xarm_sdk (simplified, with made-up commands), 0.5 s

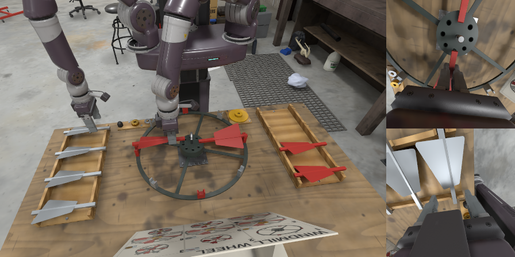R 199 -428 83, 0 1 -100, -100 1 0, 68. L 361 -121 104, 1 0 -100, 100 0 1, 11. Base. Camera 876 -111 672, -70 9 -71, 15 99 -2
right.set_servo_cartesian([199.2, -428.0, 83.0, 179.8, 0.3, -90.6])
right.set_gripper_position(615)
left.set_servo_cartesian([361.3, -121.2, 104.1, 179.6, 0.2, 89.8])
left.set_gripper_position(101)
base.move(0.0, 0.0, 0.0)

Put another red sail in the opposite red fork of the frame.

right.set_servo_cartesian([199.0, -427.9, 82.8, 179.8, 0.2, -90.6])
left.set_servo_cartesian([362.6, -122.5, 93.7, 179.6, 0.3, 89.8])
left.set_gripper_position(0)
